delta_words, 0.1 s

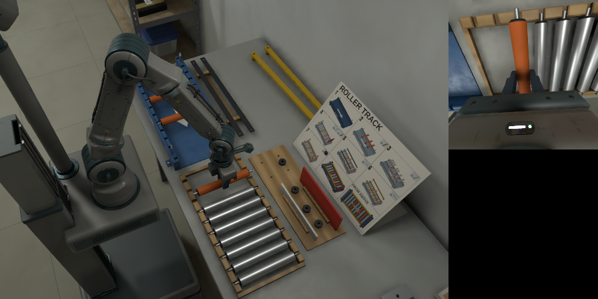R -8 1097 711, 0 100 0, 43 0 -90, 27. Base. Camera 1967, 0 79 61, 100 0 0

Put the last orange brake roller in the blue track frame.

R left 9 up 41 away 17 close 13 B500500500
